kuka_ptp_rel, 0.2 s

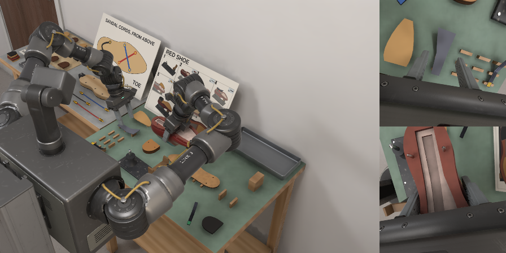R joints 98 8 -92 83 -70 12 -102, 557 24 960, 0 34 -94, 100 -1 0, 71. L joints -66 146 33 92 -30 27 64, 573 307 872, 1 -29 -96, -100 -5 0, 52. Torso joints 690. Camera -370 -816 2063, 59 48 -65, 64 -77 1

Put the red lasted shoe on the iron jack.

R: PTP_REL {A1 0.13, A2 -0.72, A3 0.15, A4 -0.13, A5 -0.08, A6 -0.07, A7 0.60}
R: GRIP(60.7)
L: PTP_REL {A1 -0.02, A2 -0.04, A3 -0.02, A4 -0.05, A5 0.03, A6 0.04, A7 -0.06}
